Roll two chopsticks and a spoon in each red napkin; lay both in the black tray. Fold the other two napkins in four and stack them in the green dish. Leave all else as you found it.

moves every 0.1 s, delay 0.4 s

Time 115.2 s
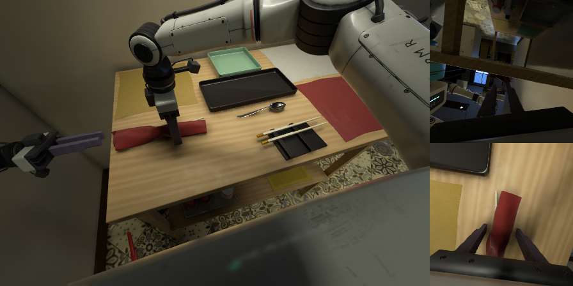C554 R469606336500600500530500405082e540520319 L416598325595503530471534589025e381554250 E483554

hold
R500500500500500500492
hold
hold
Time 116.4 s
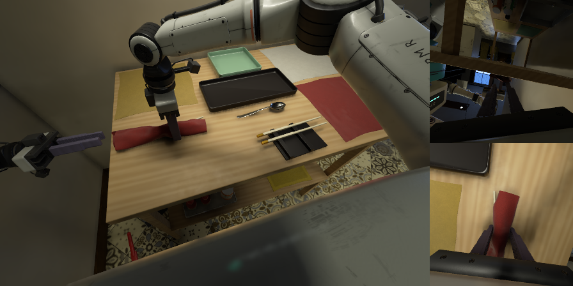C554 R469606336500600500530500405046e540520319 L416599325595503530471534589025e381554250 E483554

hold
R500500500500500500496
hold
R500500500500500500497
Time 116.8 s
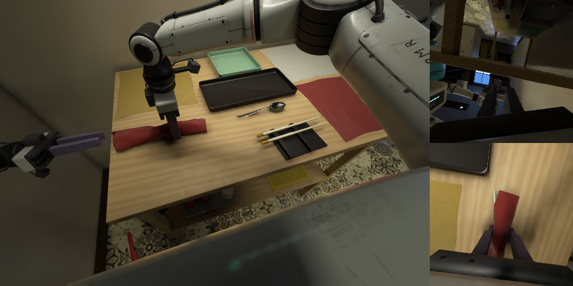C554 R469606336500600500530500405042e540520319 L416599325595503530471534589025e381554250 E483554

hold
hold
hold
hold
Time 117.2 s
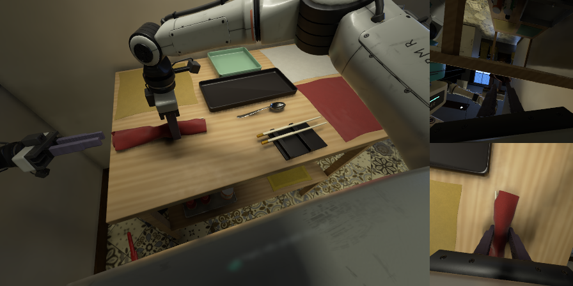C554 R469606336500600500530500405036e540520319 L416599325595503530471534589025e381554250 E483554

hold
hold
hold
hold
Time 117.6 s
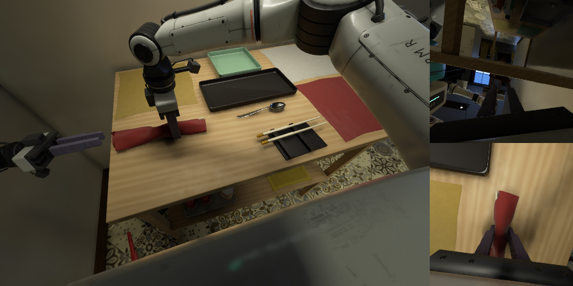C554 R469606336500600500530500405036e540520319 L416599325595503530471534589025e381554250 E483554

hold
R500500500500500500490
R500500500500500500490
R500500500500500500490
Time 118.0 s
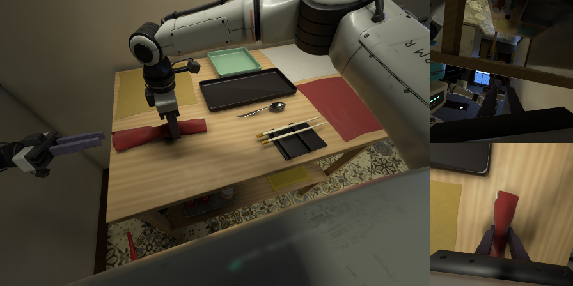C554 R469606336500600500530500405036e540520319 L416599325595503530471534589025e381554250 E483554

hold
hold
hold
hold
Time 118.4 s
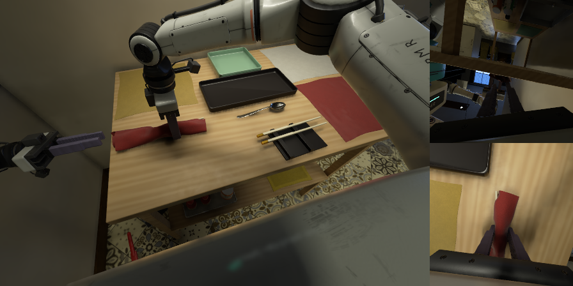C554 R469606336500600500530500405036e540520319 L416599325595503530471534589025e381554250 E483554

hold
R500500500500500500503
hold
hold
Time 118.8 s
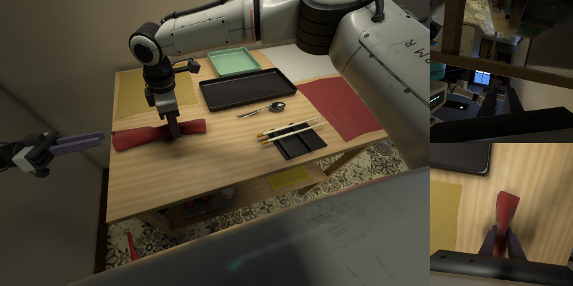C554 R469606336500600500530500405026e540520319 L416599325595503530471534589025e381554250 E483554

hold
hold
hold
R500500500500500500490
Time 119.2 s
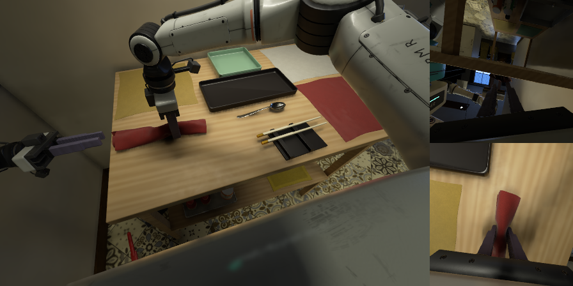C554 R469606336500600500530500405029e540520319 L416599325595503530471534589025e381554250 E483554

R500500500500500500490
R500500500500500500490
hold
hold
